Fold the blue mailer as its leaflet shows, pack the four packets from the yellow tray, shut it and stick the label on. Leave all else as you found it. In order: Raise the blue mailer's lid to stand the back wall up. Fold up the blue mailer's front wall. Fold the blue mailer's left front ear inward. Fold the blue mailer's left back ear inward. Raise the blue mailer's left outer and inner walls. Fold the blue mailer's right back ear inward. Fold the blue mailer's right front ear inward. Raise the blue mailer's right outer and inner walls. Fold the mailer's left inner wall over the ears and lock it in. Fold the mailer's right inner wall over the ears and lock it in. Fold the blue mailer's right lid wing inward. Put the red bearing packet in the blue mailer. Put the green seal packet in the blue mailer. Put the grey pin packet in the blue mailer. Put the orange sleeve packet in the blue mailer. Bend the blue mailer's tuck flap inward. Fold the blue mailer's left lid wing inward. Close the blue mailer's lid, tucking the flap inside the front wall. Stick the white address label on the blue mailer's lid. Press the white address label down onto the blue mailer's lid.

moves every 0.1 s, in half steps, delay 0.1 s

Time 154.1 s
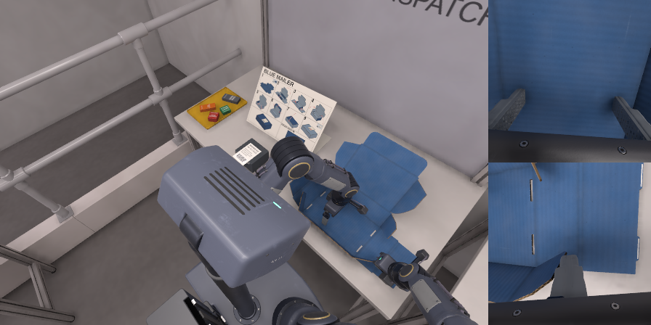C553 R596747315497591542568533434000e581634242 L569756368500600500424500435110e519639355

R473484577
R463488576
R451496564
R448500553
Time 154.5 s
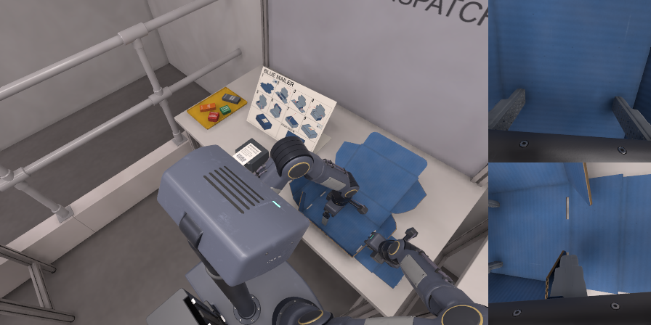C553 R591744331496591542568533434000e581633253 L569756368500600500424500435110e519639355

R472500523
R506498494
R536498457e515510450
R553500434500500500500
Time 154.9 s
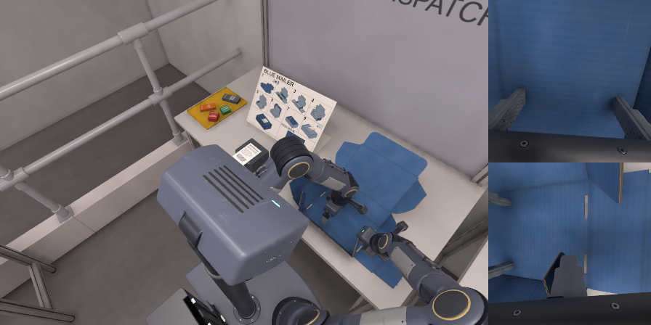C553 R588744334496591542568533435000e580632259 L569756368500600500424500435110e519639355

R561506417493500499500
R561508420486502497500
R577506430472504498500
R592502439460504498500
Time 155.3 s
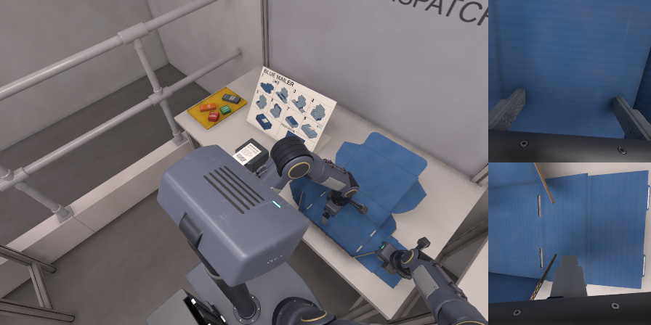C553 R601745318497593535568528432000e582634247 L569756368500600500424500435110e519639355

R598500448453504496500
R594504449453504496500
R566526464465504496500
R536546480480502497500
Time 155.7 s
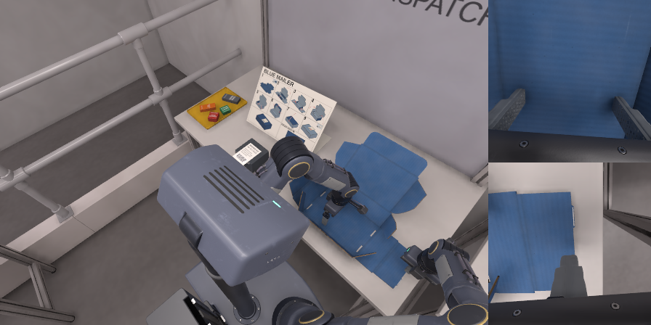C553 R620746307499600506566505425000e585636254 L569756368500600500424500435110e519639355

R514536494491500497500
R504516499
hold
hold
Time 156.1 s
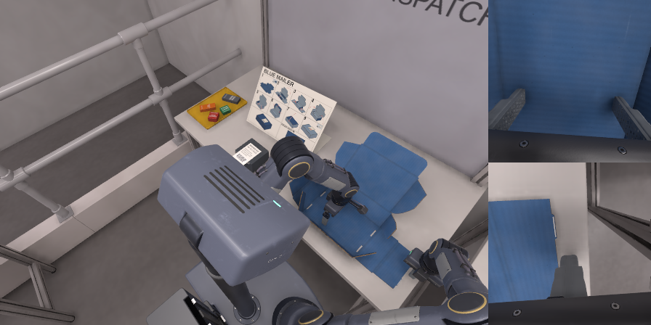C553 R623753305500600500566500424000e589640259 L569756368500600500424500435110e519639355

R497508503e507508498
R496518504500502500500 L496514499
R494522506
R492516509
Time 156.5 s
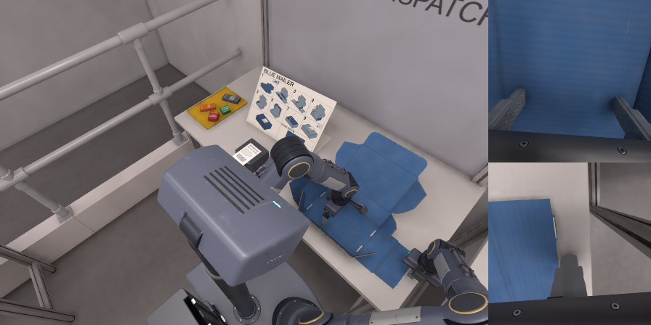C553 R623755306500600500565500424000e591642259 L569756368500600500424500435110e519639355

R490508510 L497514497
R490502507 L499514496
R492500509 L500514494
R490496510 L501514493
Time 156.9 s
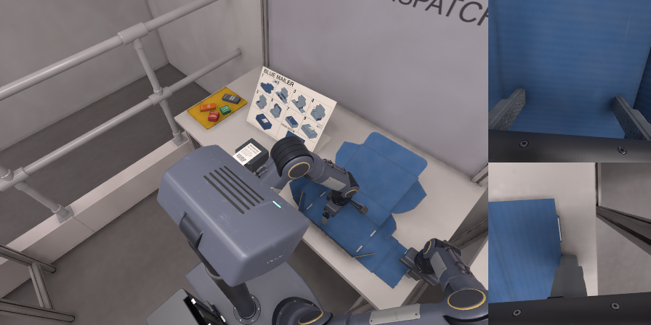C553 R622756307500600500565500424000e591642261 L569756367500600500424500435110e519639355

R490488510
R489478511
R487472513504498504500
R486470514509498508500 L500514494
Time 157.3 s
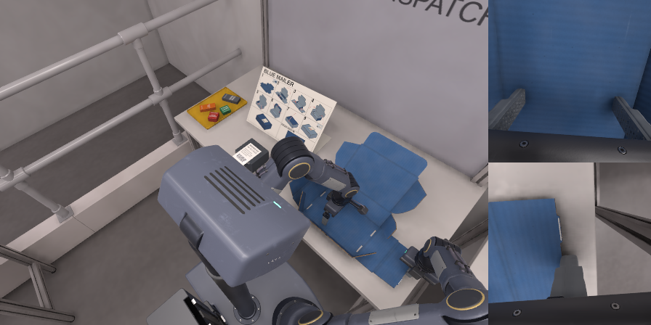C553 R621754307501600499565499424000e590641261 L569756368500600500424500435110e519639355

R485470516513500510500
R482470519514500511500
R479472522514500511500
R475474526513498513500 L499514496
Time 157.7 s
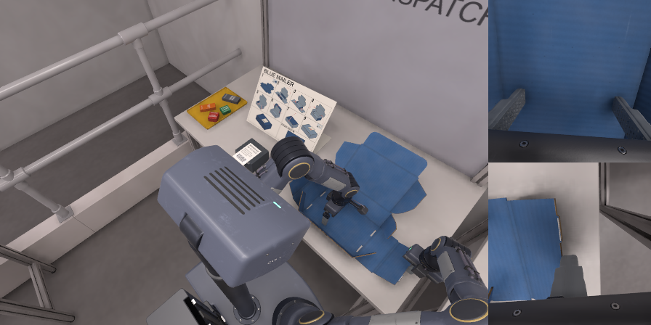C553 R620748309495600506565508424000e589639256 L569756368500600500424500435110e519639355

R472482532514498514500
R469488534517500514500 L497514497
R467478537519500515500
R468462533519500515500
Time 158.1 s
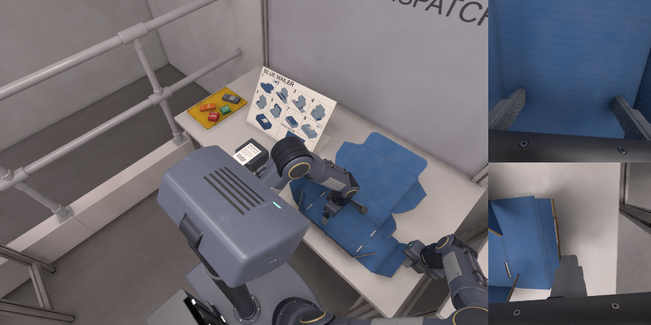C553 R617744313488598514564518425000e588639253 L569756368500600500424500435110e519639355

R469444532514500511500 L496514499
R467438537509500508500
R460442547504500504500
R455452552504500504500
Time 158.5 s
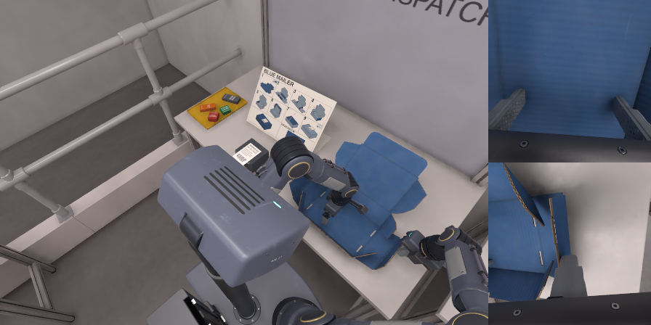C553 R610733321480595523562531428000e586637251 L569756367500600500424500435110e518639355

R450460557507500504500
R447472560509500506500
R444486563513500510500
R449498559516500512500
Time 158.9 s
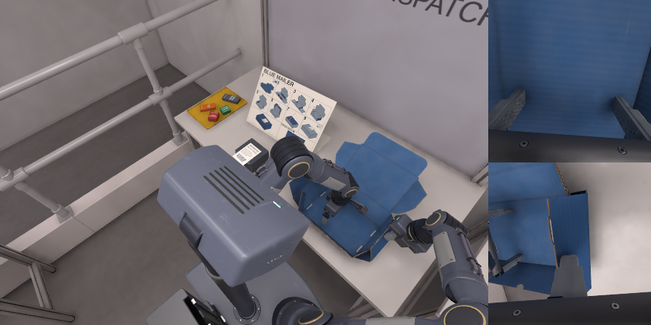C553 R600726332477593527561536429000e583635254 L569756367500600500424500435110e519639355

R467502537511500511500
R485500516
R496500501
hold
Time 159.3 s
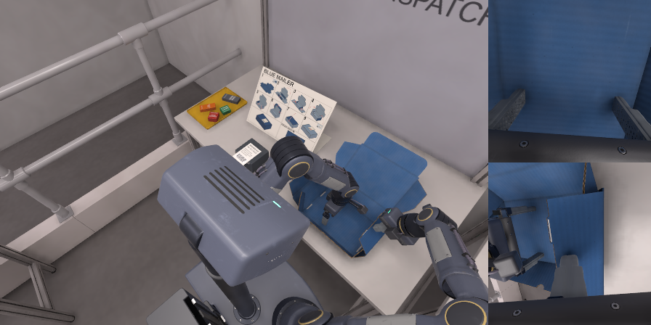C553 R594726339471590533558544432000e585636256 L569756367500600500424500435110e519639355

R494502503501500501500
R480508520509500506500e517514500
R467516537514500511500
R460522544517500514500
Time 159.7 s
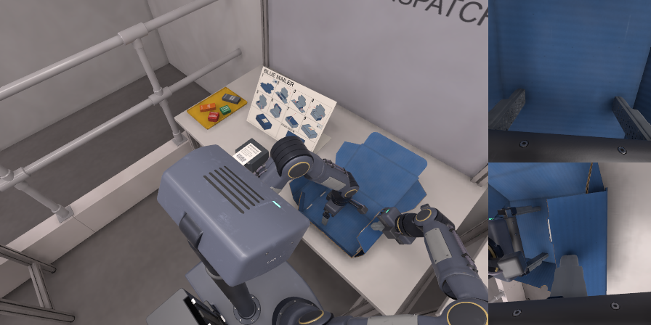C553 R592727342469588537557548434000e586637255 L569756367500600500424500435110e519639355

R462524542516500515500
R476516524510500510500
hold
R496504501
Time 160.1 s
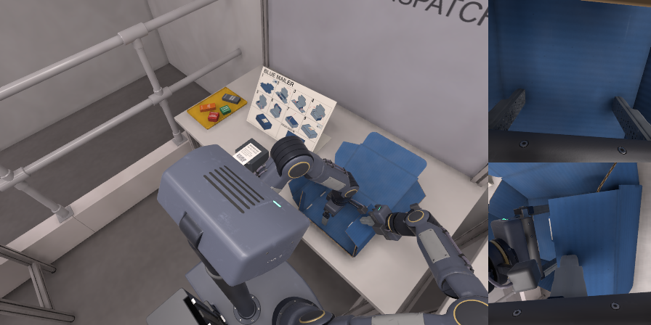C553 R586730348462581545553559439000e592642257 L569756367500600500424500435110e519638355

hold
hold
hold
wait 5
R503500494499500499500
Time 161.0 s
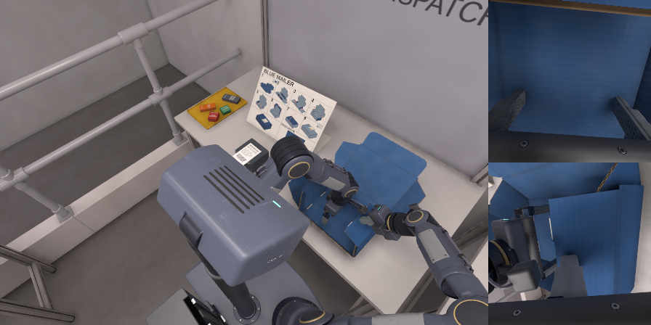C553 R586730349462581545553559439000e592643257 L569756367500600500424500435110e519639355

R521492473491500494500
R540482450484500488500
R551474438480500483500
R554476436479500482500
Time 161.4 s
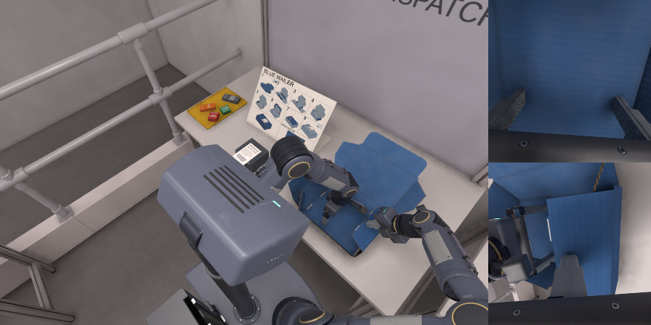C553 R590728344465584541555554436000e589640255 L569756367500600500424500435110e519638355

R553492437483500483500
R550512440487500487500
R549524441490500490500
R549528444490500493500
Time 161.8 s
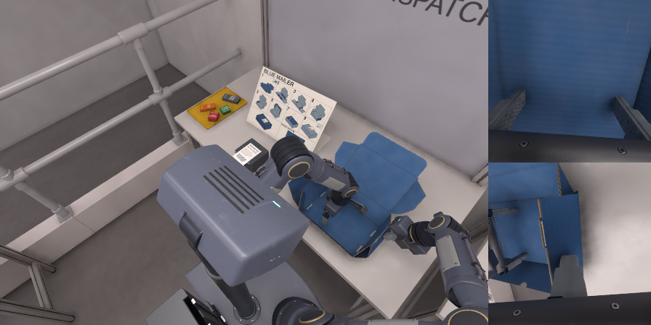C553 R601726331474592531560540431000e584636252 L569756367500600500424500435110e519639355

R546526444490500493500
R543524447491500492500
R526514467
R508506489497500497500
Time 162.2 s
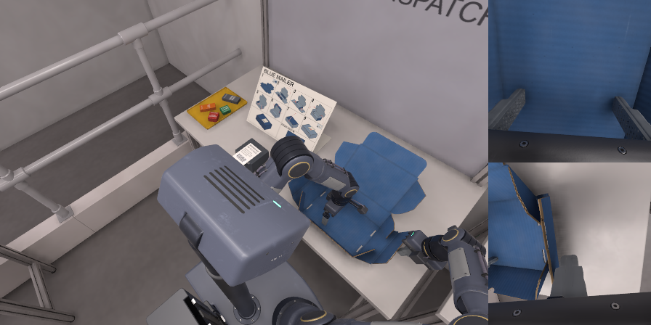C553 R612733318479595524562532428000e585636250 L569756367500600500424500435110e519638355

R500500500
hold
R499492499
R503466494500496497500
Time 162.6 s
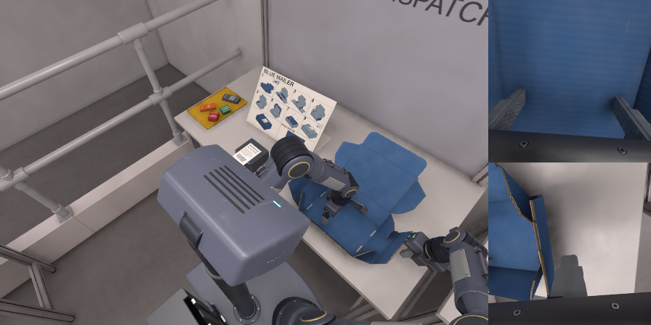C553 R612733318480595523562531428000e585637250 L569756367500600500424500435110e519638355

R507438490500490497500
R501438496500476492500
R492458506498462487500
R485476516498454484500e500500506
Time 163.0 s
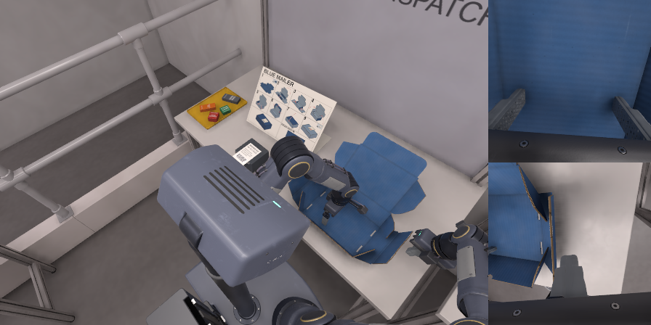C553 R613723317481596521571528436000e581634248 L569756367500600500424500435110e519639355

R482482521498450484500e503504508
R482486521498448484500
R481488523497448486540
R482490524497446486540
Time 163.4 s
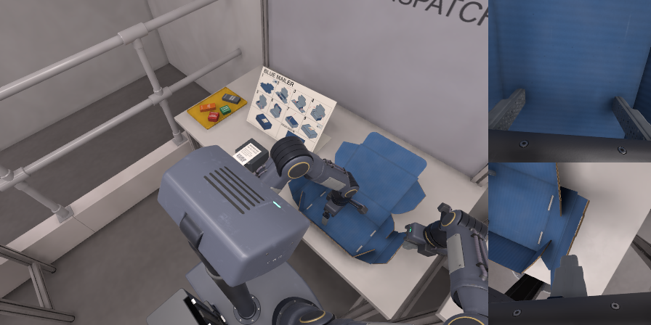C553 R610719321486598514592518465000e581634249 L569756367500600500424500435110e518639355

R483494523497448489540
R486494523497448492540
R488496524497446494540
R489498526496446496540
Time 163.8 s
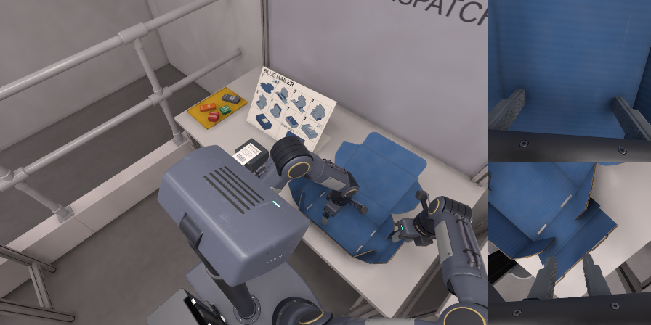C553 R607718326489599507599511502039e583635254 L569756367500600500424500435110e518639355

R489500526496446496540
R489502526496446496540
R490504524496448496535
R490510524494450497500
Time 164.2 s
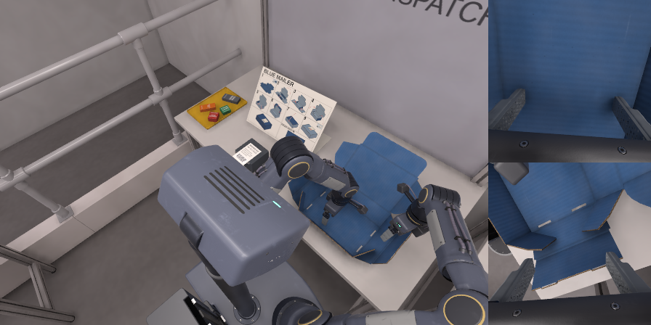C553 R605718331491600500591509540097e586638259 L569756367500600500424500435110e518639355

R492520520496456499500
R493548513497468497500e526528522
R496568507499482499500
R497554503
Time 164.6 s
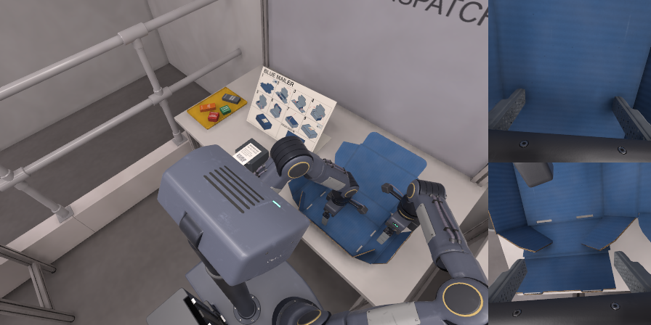C553 R604725335493600494577509563110e590642265 L569756367500600500424500435110e518639355

hold
hold
R499498499
hold
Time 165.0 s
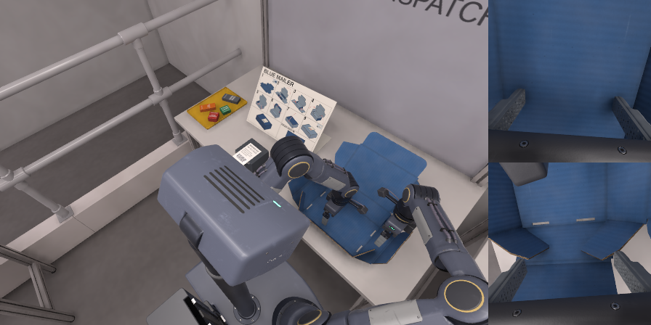C553 R604730335493600494576509564110e593645267 L569756367500600500424500435110e519639355

hold
R497508500
R496516499501498499500
R494522497
R494520497
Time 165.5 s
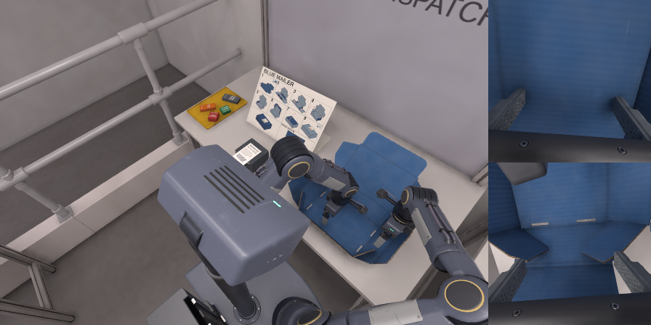C553 R603732335493600495576509565110e593645267 L569756367500600500424500435110e518639355

R489512497500496500500
R483506495500490500495
R480504495500488500500
R483506497500488500500
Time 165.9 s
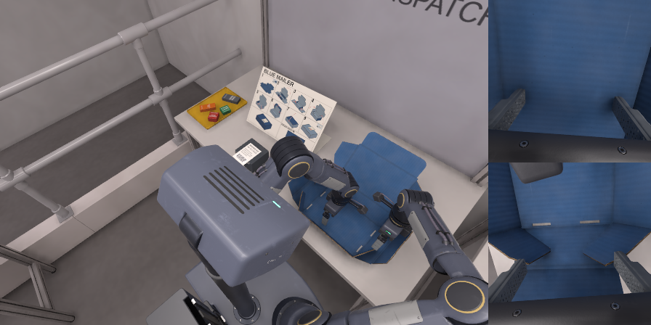C553 R602734334495600495573507567107e593645266 L569756367500600500424500435110e519639355

R487510499507492493500
R493516499514496488500
R496514499511498491500
hold
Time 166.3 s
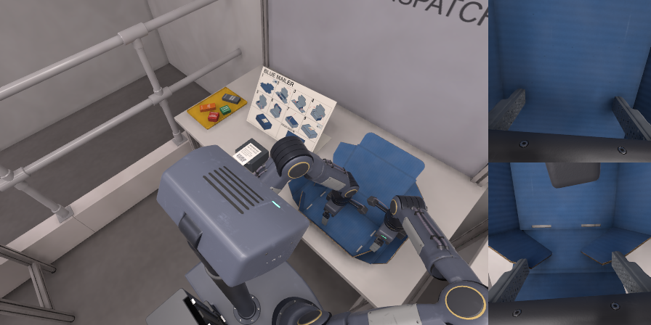C553 R600735334501600500571499570104e591642264 L569756367500600500424500435110e519639355

hold
hold
L494478500500500500460
L494440503500498500460
L493412507500494497460e450458488
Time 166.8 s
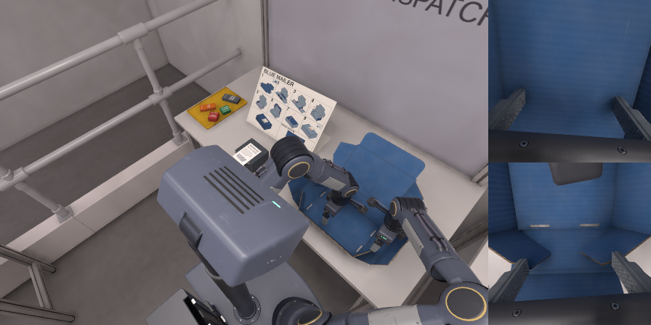C553 R601736334502600502571497571104e591642263 L569755367500600500424499435110e518638355

L486410512500488497500
L475414517499474496500
L466420523497462494460
L459430530497454492460
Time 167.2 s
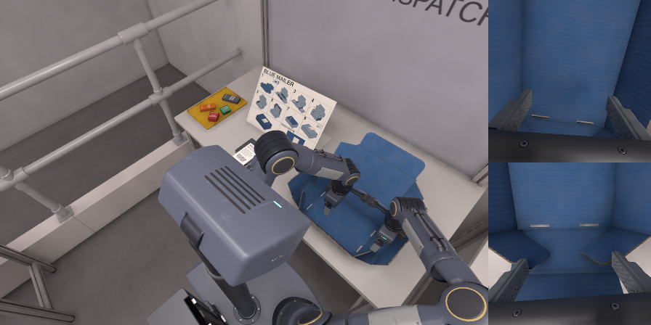C553 R601736334502600502571497571104e591642263 L567737370502600500431501428086e506629353

L457436536496448490460
L451450542493446490460
L448462550491446492460
L447478560491446492469
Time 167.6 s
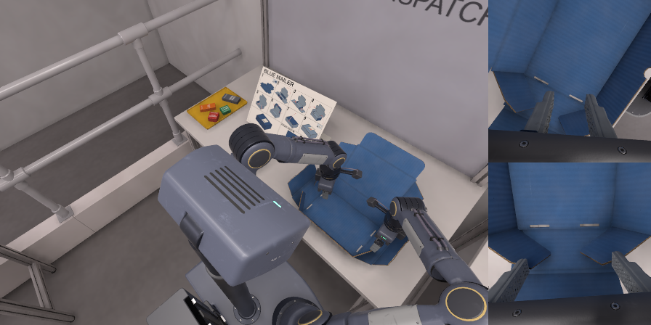C553 R600735334502600502570497571104e591642263 L558724377510600498461502408032e491622354

L444488569489446492500
L443496573489446492500
L443498576489448492500e472498517
L443498576489448492500e476500516
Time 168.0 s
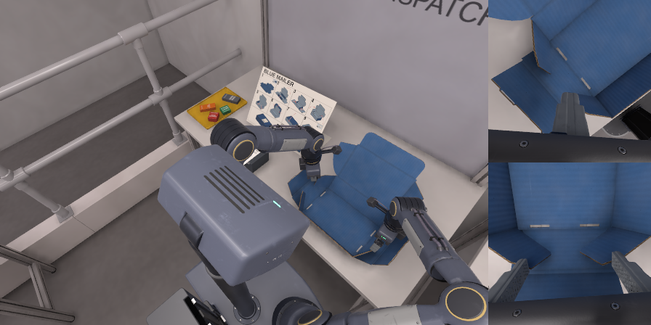C553 R600735334502600502570497571104e591642263 L548721389516599496494497400000e481621358

L443498573489446492500
L450510566484446490500
L461526554483450489500
L486558531477456486500
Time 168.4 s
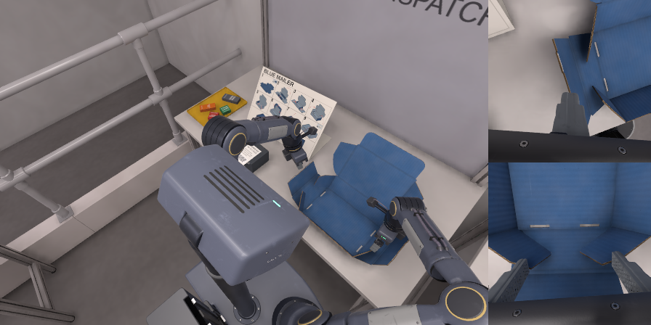C553 R600735334502600502570497571104e591642263 L536721406525597494536485408000e476621362

L506578511474462483500
L508560500481476488500
L501524499
hold
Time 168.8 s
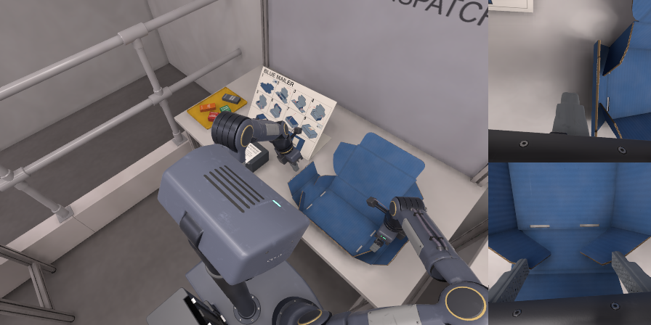C553 R600735334502600502570497571104e591642263 L535734410536592487556467424000e481626371

hold
R497508497 L514498483
L528496466501500499500
L538486461508500494500
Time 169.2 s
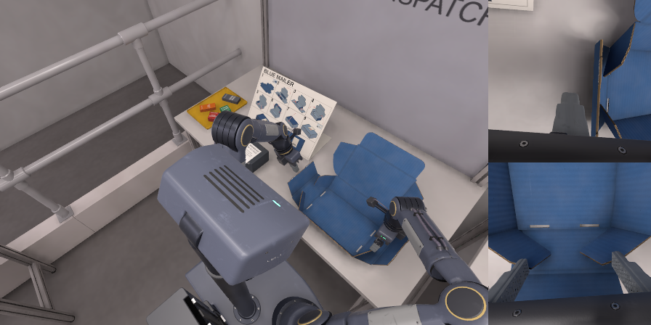C553 R600735334502600502570497571104e591642263 L536734409537592487556467424000e481626371

L538476467515498490500
L538472473521496487500
L538472473522496488500
R493508502 L535476475521496490500
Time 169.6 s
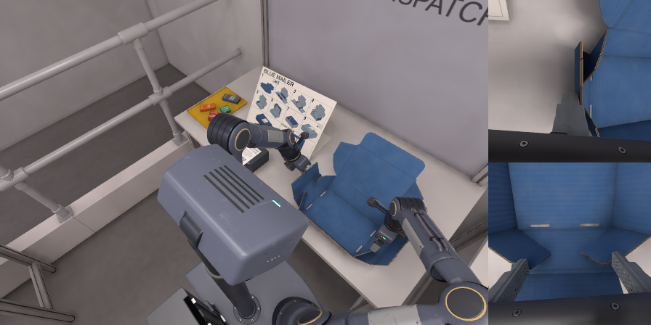C553 R600736334502600502570497571104e591642263 L544730402543590496555471422000e478623365

R490508504499500501479 L531480477518496493500
R486510512 L525486480517496494500
R483514514501502501460 L522490483513498496514
R482518516501504501500 L517494488510498496500
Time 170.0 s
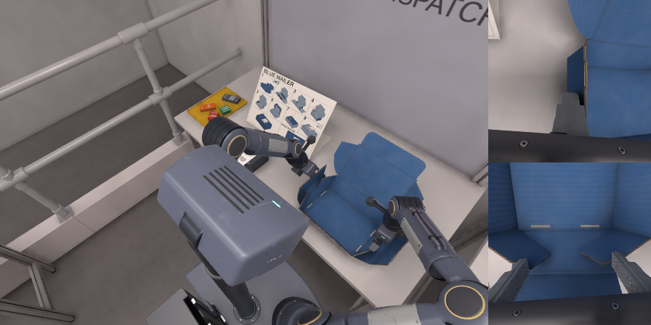C553 R600735334502600501571497571101e591642264 L551726397547587510556479420000e477620359

R482518516501504501461 L513494493510498496526
R482518516500506500500 L507496496508498497500
R483518514500508500478 L504498499507498498524
R482518513500510500500 L503500500507498498500
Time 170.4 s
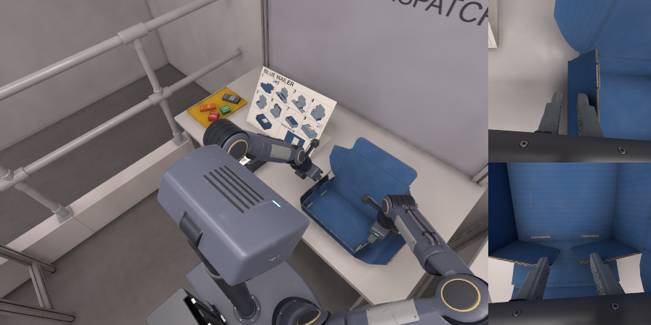C553 R597738338503600502573496568047e591643267 L554725396549585517557483419026e478620356

R485516510503510500488 L503498500507498498510
R487520504501508501500 L503500500506498497500
R494516500 L501500501504498499500
R497516497500502500500 L500500503
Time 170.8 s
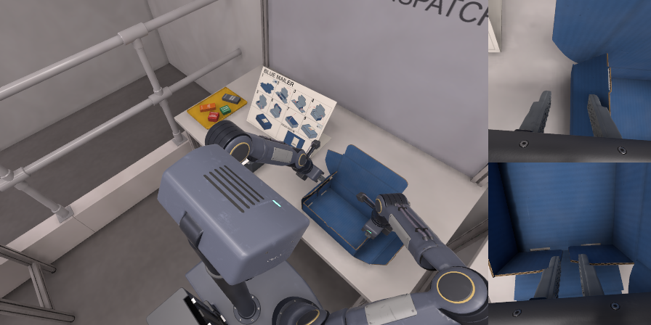C553 R594740340503600503577495563022e591643270 L554725396550584521558486420046e479619354

R497516497 L500500503
hold
hold
L520506488506498506500
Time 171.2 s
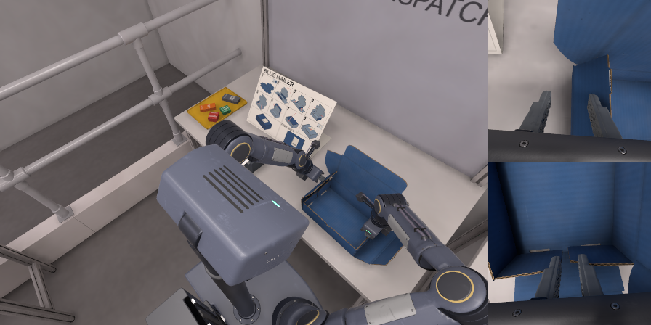C553 R594740340504600504578494563021e590643270 L554725396550584522558486420046e480619354

L536512477513498510500
L539518468516496512500
L525522471514492511500
L515528479510492507500
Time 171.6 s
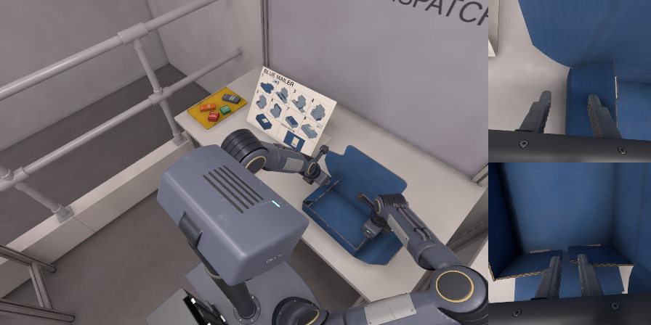C553 R594740341504600504578494563021e590643271 L560728393545585528560495420046e491620344

L511532483
L508536491
L510538498497500500495
L513538504
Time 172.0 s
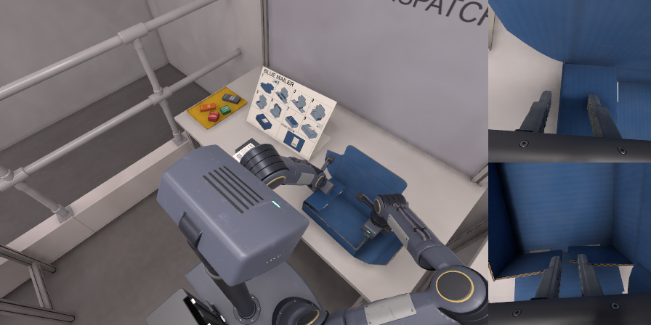C553 R594740341504600504578494563021e590643271 L562733390541585534563500422046e501624338

L513538507500500500500
L506538506
L500538503
L497540503
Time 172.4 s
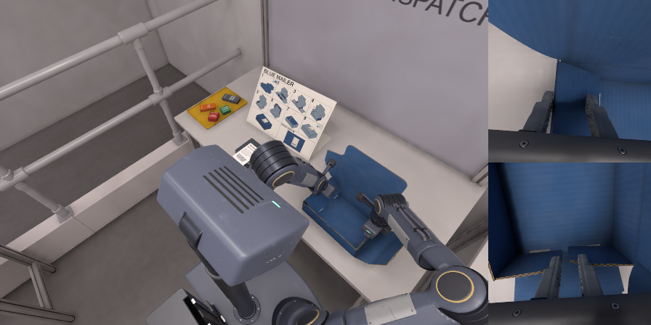C553 R594740341504600504577494563021e590643270 L565742390541585533563500422041e507627343

L496538501500500500476
L496528501
L499518499
L497514500
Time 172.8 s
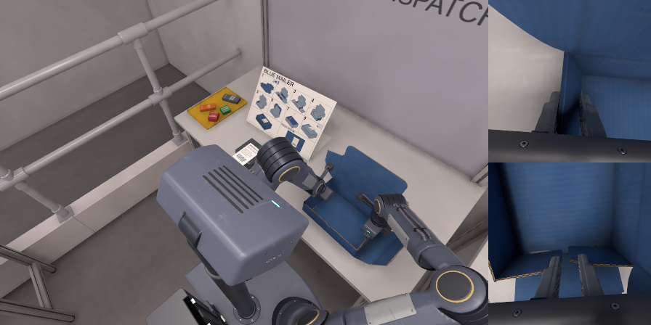C553 R594740341504600504577494563022e590643270 L564748392542584534563500422021e510630348

L496512501
L493508504
L490506507
L490506507
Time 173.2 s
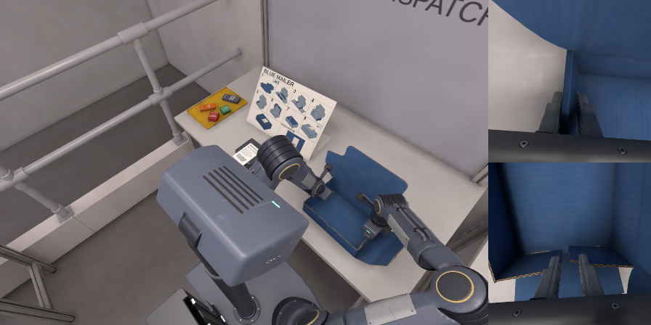C553 R594740341504600504577494563022e590643270 L564749392542584533563500422018e510631350

L490504507
hold
hold
L493502504
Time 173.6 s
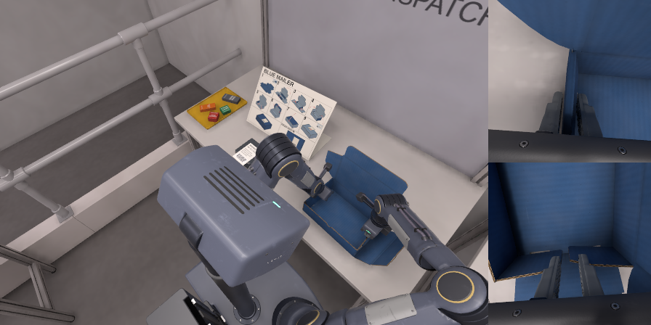C553 R594740340504600504578494563022e590643270 L564750392542585533562499422018e510631352

hold
hold
hold
hold
